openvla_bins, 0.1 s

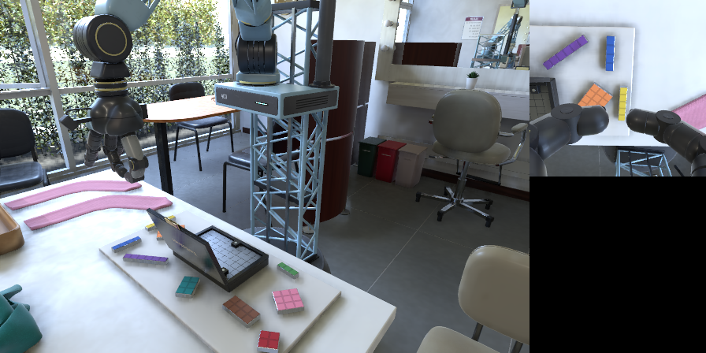R -300 2 708, 0 92 39, -73 -26 63, 16, tips 0 -21 158, 30 124 158, 0 18 160, -30 124 158. Base. Camera 438, 1 -92 -38

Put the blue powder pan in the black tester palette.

128 137 129 128 128 128 26 128 128 128 128 128 128 128 128 128 128 128 128 128 128 128
